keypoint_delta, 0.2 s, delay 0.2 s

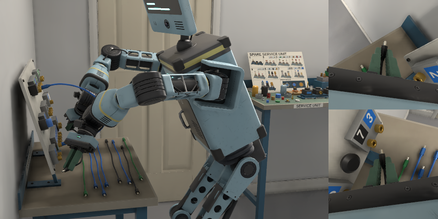R -418 547 1932, -50 74 45, 68 2 73, 12. L -328 558 1470, -36 72 -59, -85 0 53, 12. Base. Camera 674, 0 23 97, 100 -1 0

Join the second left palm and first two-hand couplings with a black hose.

R523441495498511457473513445 L509468527496511523471510529 B500500500
